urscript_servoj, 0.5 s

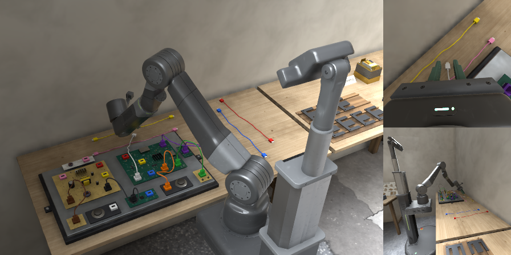R joints -27 55 84 -61 42 116, 683 139 67, 48 -42 -77, -65 -76 1, 30. Torso joints 444. Base. Camera -741 671 1206, 69 -39 -61, -48 -88 2
servoj([-0.4769, 0.9641, 1.4735, -1.0701, 0.7354, 2.0236])
rq_move(186)
set_torso([0.444])
set_base([0.000, 0.000, 0.0000])

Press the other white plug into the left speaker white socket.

servoj([-0.4707, 1.0056, 1.4787, -1.1170, 0.7042, 2.0847])
